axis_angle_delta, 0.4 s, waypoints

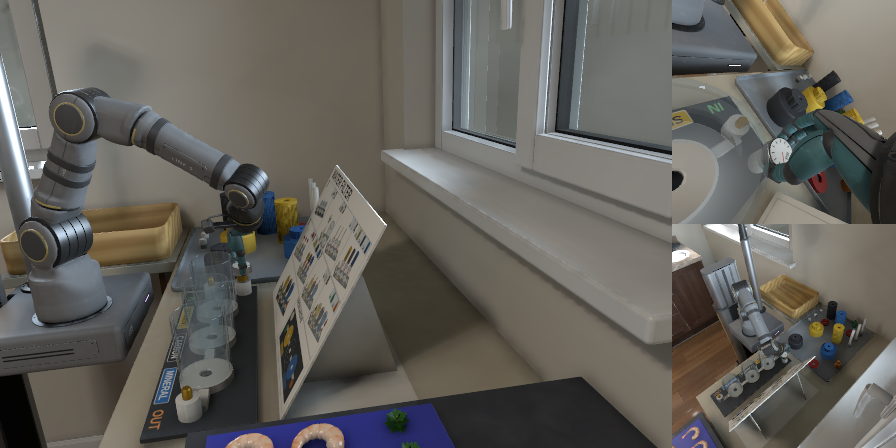R 408 -25 71, 0 0 -100, -23 97 0, 34, tips 13 16 105, 19 63 105, 3 63 105. Base. Camera 484 -1009 449, 12 95 -29, 99 -14 -5

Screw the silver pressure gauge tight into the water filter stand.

position: 0.1 0.1 0.0; rotation: 0.00 0.00 -1.00 58.7; gripper: 2.0; thumb: 0.2 2.1 -0.6; index: -0.2 -1.4 -0.3; middle: 0.1 -0.7 -0.2
base: 0.1 0.0 0.0
